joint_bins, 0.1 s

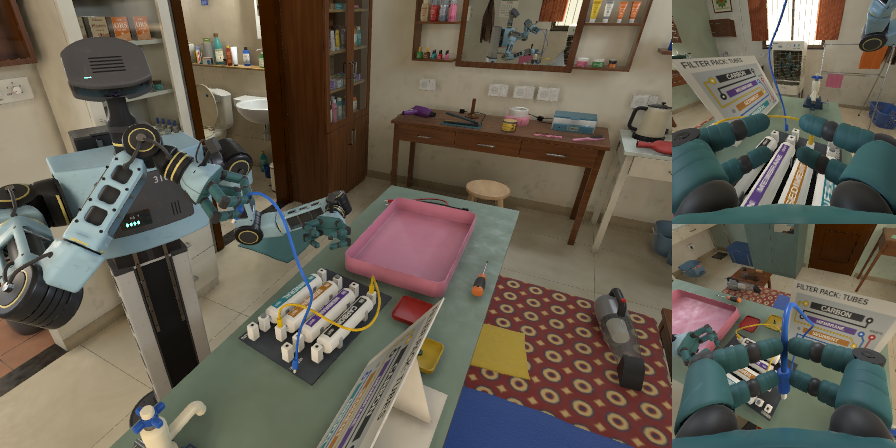R joints 76 6 -52 121 45 -95 138, 411 115 421, 60 58 -54, 69 -72 0, 2, tips 19 -8 109, 19 10 109, -19 12 108, -19 -12 108. L joints -17 7 55 117 110 -98 22, 342 342 214, 63 -78 -5, -78 -63 0, 24, tips 19 20 109, 19 -20 109, -19 -20 109, -19 20 109. Torso joints 710. Base. Camera 1044 -182 764, -68 55 -49, 64 77 -1

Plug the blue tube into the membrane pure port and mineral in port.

134 124 137 119 135 133 118 0 128 128 128 128 128 128 128 128 128 128 128 128 129 128 126 127 128 128 127 55 128 128 128 128 128 128 128 128 128 128 128 128 128 128 128 128
